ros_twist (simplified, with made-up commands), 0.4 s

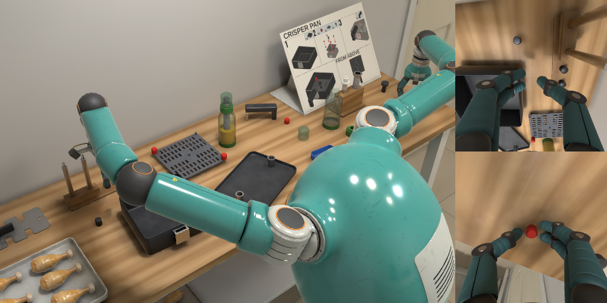R 145 -779 17, 1 0 -100, 96 30 1, 27, tips 0 -23 145, 12 22 147, -12 22 147. L 630 245 120, 0 0 -100, 91 -42 -1, 18, tips 0 18 146, 12 -17 146, -12 -17 146. Base. Camera -287 895 1068, 47 -62 -63, -80 -60 -2

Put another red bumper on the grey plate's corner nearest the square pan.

right_twist: {linear: {x: -0.002, y: 0.001, z: 0.010}, angular: {x: 0.00, y: 0.00, z: 0.00}}
right_gripper: {position: 0.015}
right_thumb: {thumb_x: 0.000, thumb_y: 0.019, thumb_z: -0.001}
right_index: {index_x: 0.000, index_y: -0.017, index_z: 0.000}
right_middle: {middle_x: 0.000, middle_y: -0.017, middle_z: 0.000}
left_twist: {linear: {x: 0.000, y: 0.000, z: 0.000}, angular: {x: 0.00, y: 0.00, z: 0.00}}
left_gripper: {position: 0.018}
left_thumb: {thumb_x: 0.000, thumb_y: 0.000, thumb_z: 0.000}
left_index: {index_x: 0.000, index_y: 0.000, index_z: 0.000}
left_middle: {middle_x: 0.000, middle_y: 0.000, middle_z: 0.000}
cmd_vel: {linear: {x: 0.000, y: 0.000}, angular: {z: 0.000}}
